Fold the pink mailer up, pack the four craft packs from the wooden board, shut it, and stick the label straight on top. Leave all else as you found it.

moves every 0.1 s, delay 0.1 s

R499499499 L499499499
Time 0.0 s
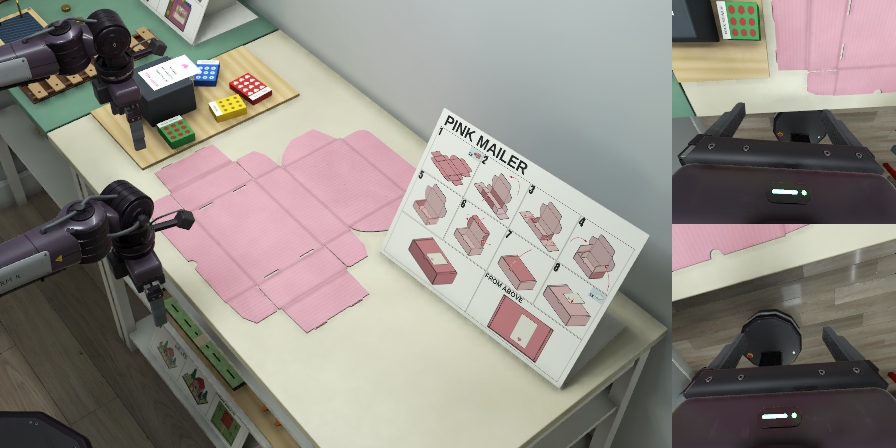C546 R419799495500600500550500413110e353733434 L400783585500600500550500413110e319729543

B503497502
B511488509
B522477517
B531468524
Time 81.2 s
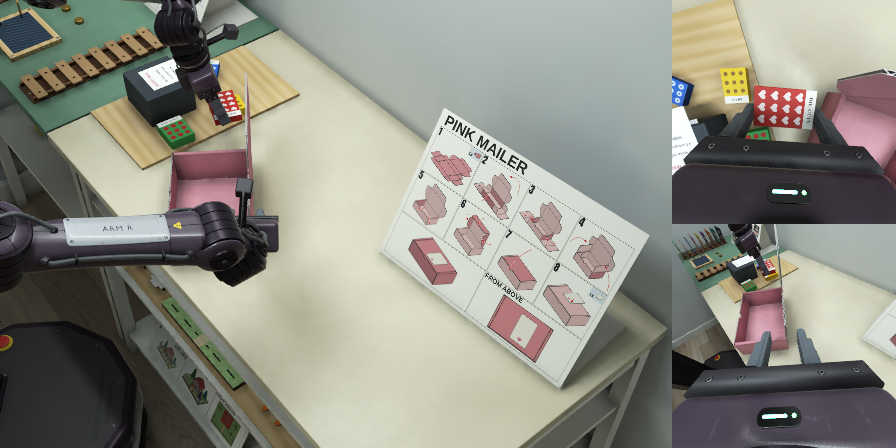C546 R462769515495550587600503504036e393703438 L440794611527596508528501404082e357736642

L503503445499513500500e531489489
L506502445499509500500e535489481
L508501447500505500500e533495471
L509500447e529501462
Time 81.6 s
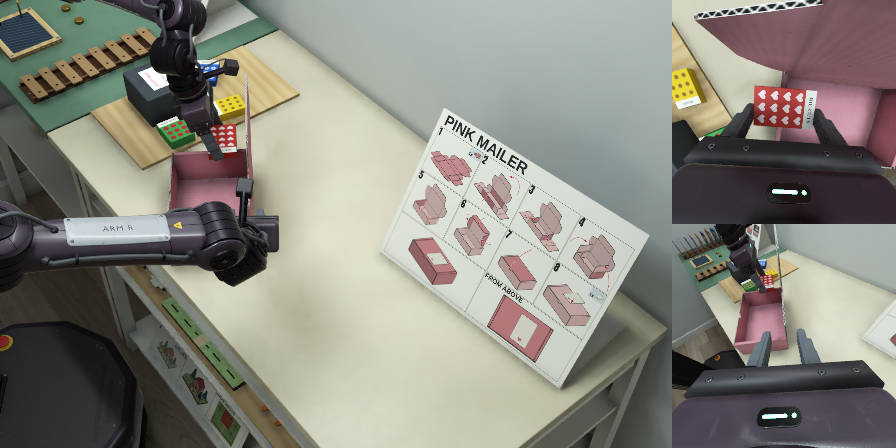C546 R462769515495550587600503504036e393703438 L442795586527596503510500400082e370731638

L510499447
L510498447
L509500450
L508506459
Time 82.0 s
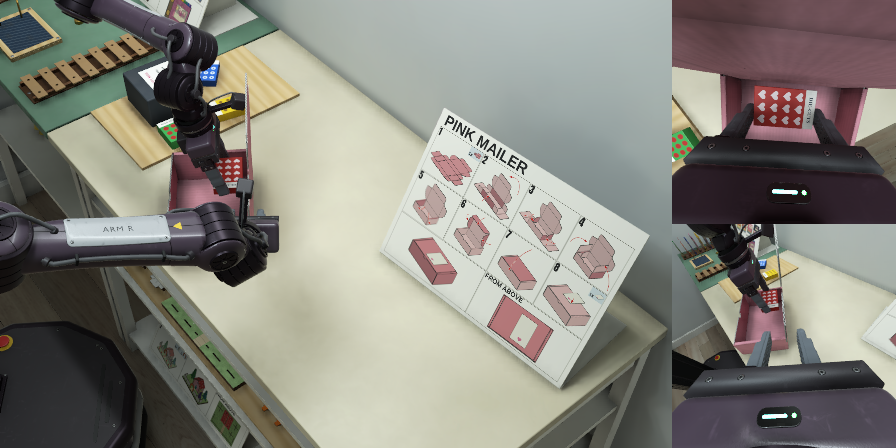C546 R462769515495550587600503504036e393703438 L447795563527596503508501400082e382732620

L505512471
L502509486
hold
hold
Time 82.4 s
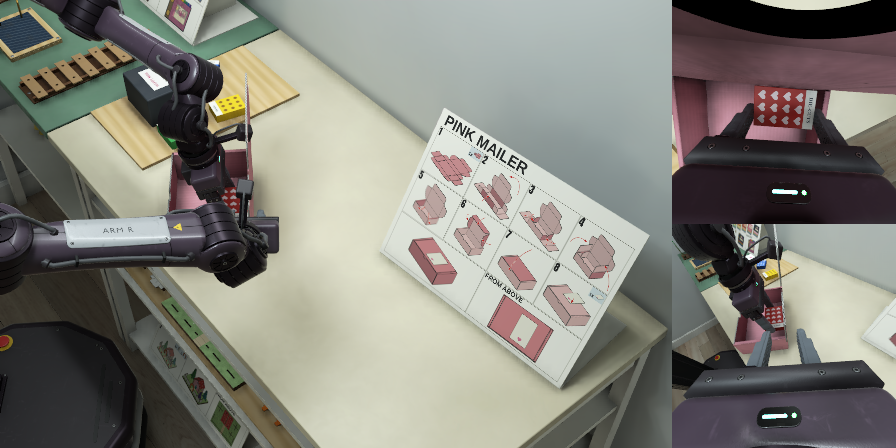C546 R462769514495550587600503504036e393703438 L450799549527596503508501400082e385732609

hold
hold
hold
hold
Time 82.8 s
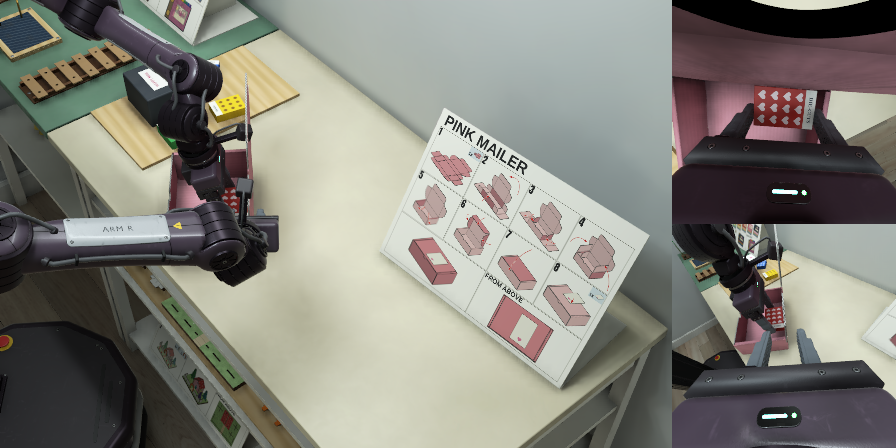C546 R462769515495550587600503504036e393703438 L450799549528596503508500400082e385732609

hold
hold
L501514503
L503529503500501500500
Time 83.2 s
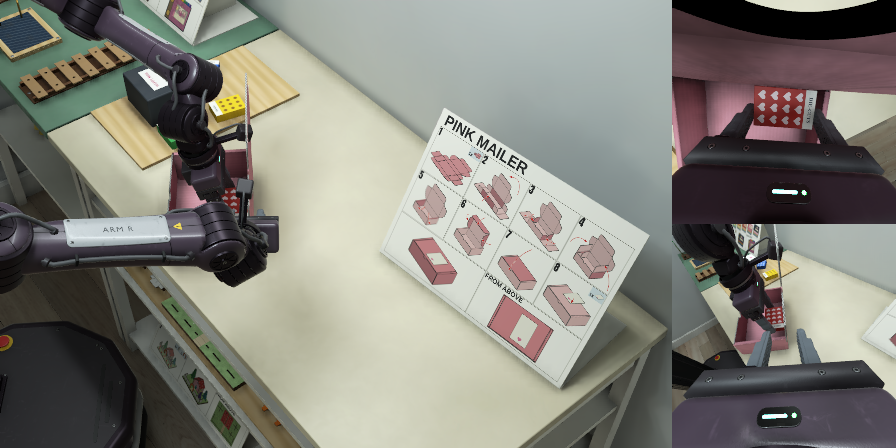C546 R462769515495550587600503504036e393703438 L450799549528596503508500400082e385732609

L502534503
L501530501
L499524501
L499516501499500499510
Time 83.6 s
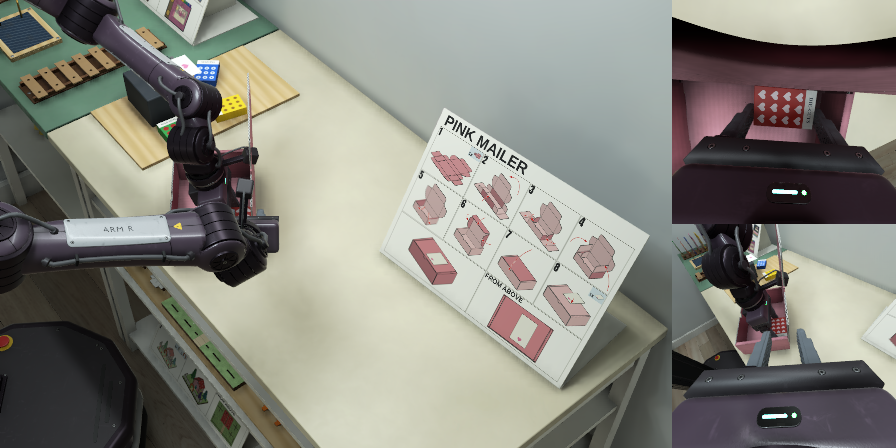C546 R462769515495550587600503504036e393703438 L451814550527596503507501400082e384733608

L498507501
L498501502500500500500
hold
hold
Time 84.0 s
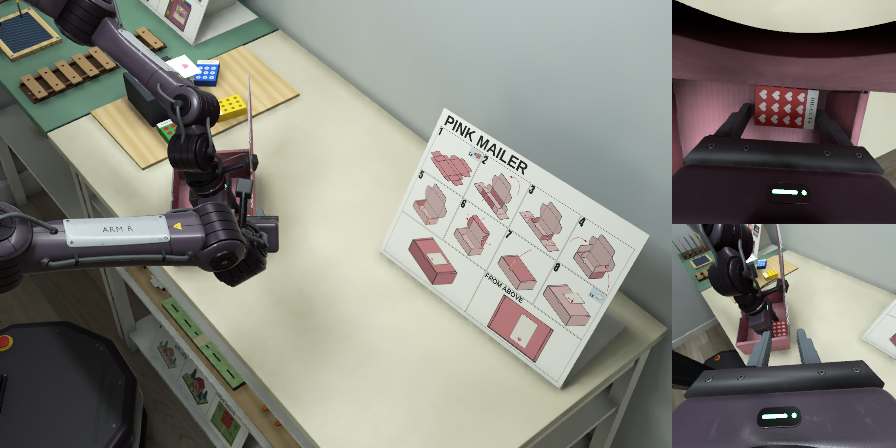C546 R462769515495550587600503504036e393703438 L451817550527596502507500400092e383734608

L499499500
hold
hold
L498482501
L497464501
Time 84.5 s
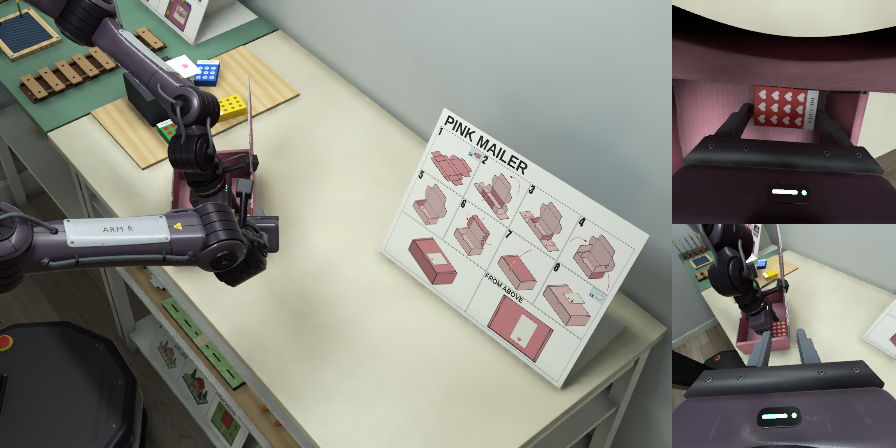C546 R462769515495550587600503504036e393703438 L451817550527596502507500400092e383734608

L494454503
L490453509
L487465526500500502500e498497516
L485482543500500503500e496493531
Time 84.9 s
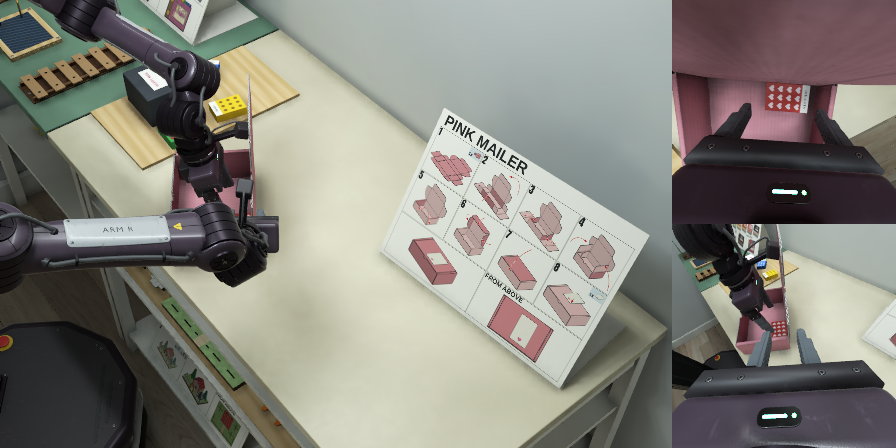C546 R462769514495550587600503504036e393703438 L449800551528596502507500400092e383734611

L485493553500500503500e496486543
L484498555500500504500e496479547
L484500555500500504500e494473547
L485500554500502504496e491470546
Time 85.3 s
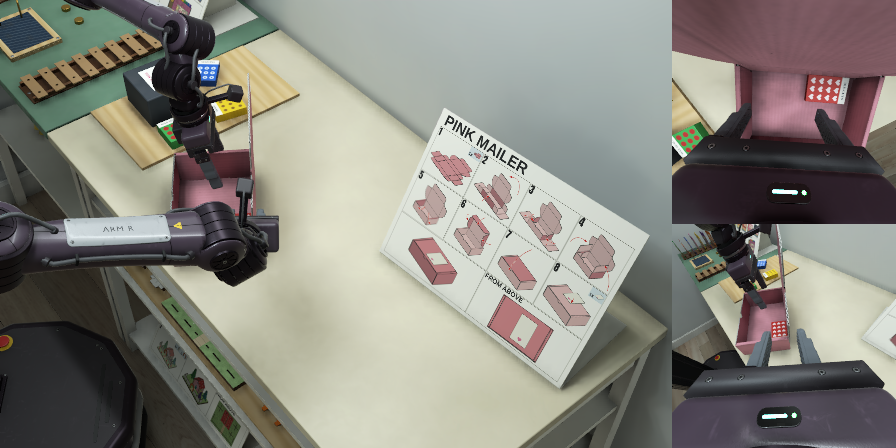C546 R462769515495550587600503504036e393703438 L442795574523597501507500400092e380729629

L489498551500507503500e488469542
L493497549500513502492e484474535
L497497542500516501500e484482526
L499497535500518501496
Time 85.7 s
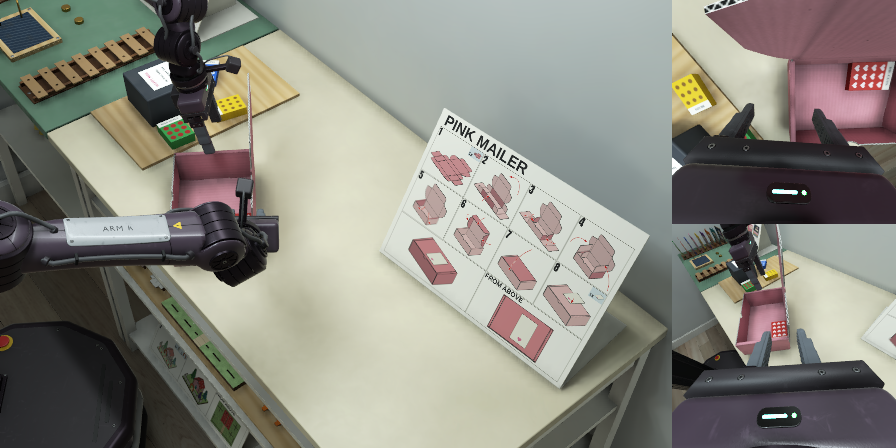C546 R462769515495550587600503504036e393703438 L438795596519598499493500400084e374716648

L499497530500519500500
L498497526500518500497
L492500522500518500500
L488501519500519500500
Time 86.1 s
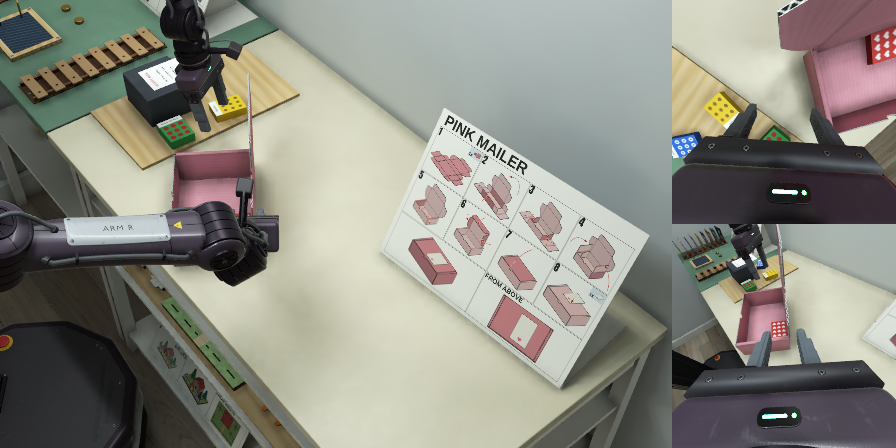C546 R462769515495550587600503504036e393703438 L438794609518598493466500406077e367711656

L482504515500519500500
L479505512500518500500
L475507510500518500500
L472508507500519500500
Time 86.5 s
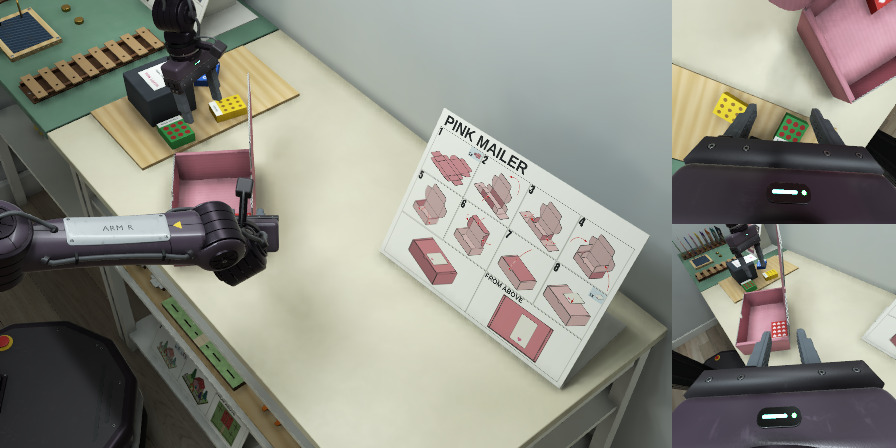C546 R462769515495550587600503504036e393703438 L430796615515598489440500420077e360708661

L471508506500519500500
L471509507500518500500
L475514506500515500500
L480518504500512500500
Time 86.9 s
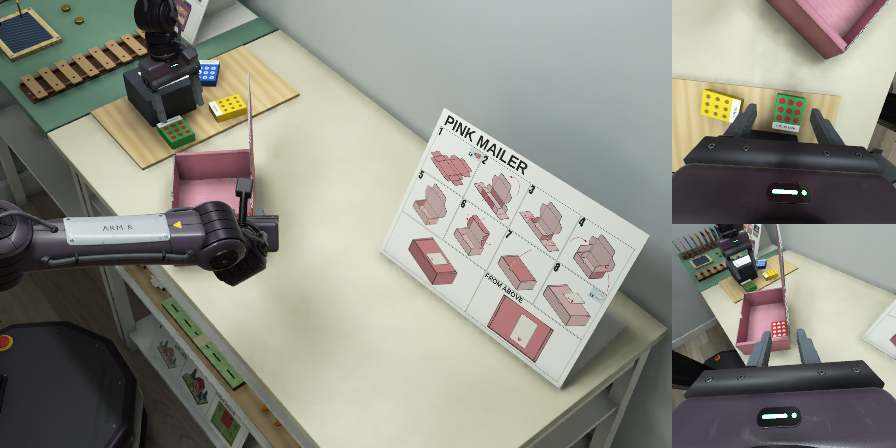C546 R462769515495550587600503504036e393703438 L418800618512598485420500439077e352705665

L489512502500507500500
L496504501
hold
hold
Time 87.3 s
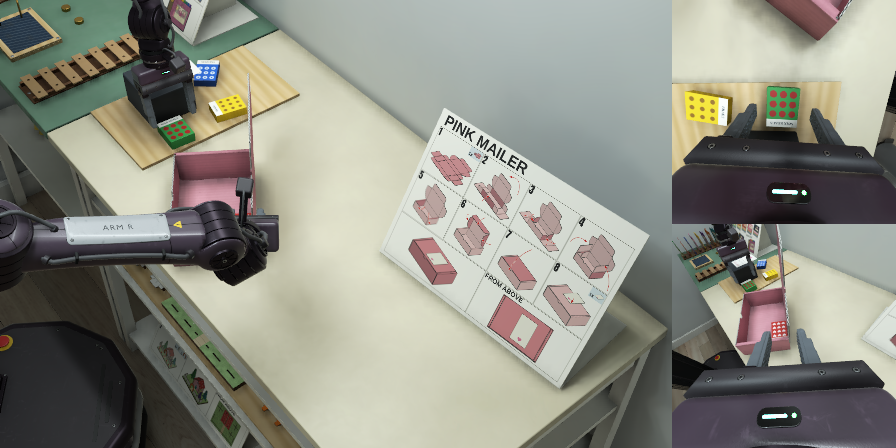C546 R462769515495550587600503504036e393703438 L414805619510598484415500447077e349705666

L499508500
L499517501500501500500
L499519501
L499516501
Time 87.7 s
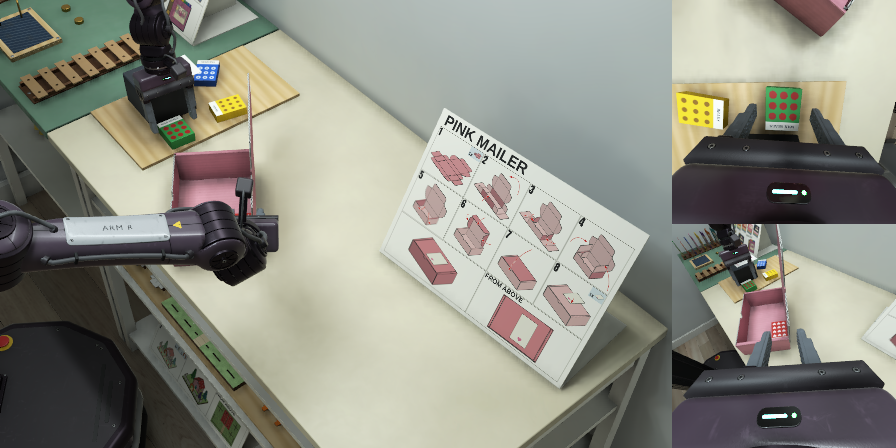C546 R462769515495550587600503504036e393703438 L414809619510598484415500447077e350707665

L499514500
L499512499
L498507500
hold
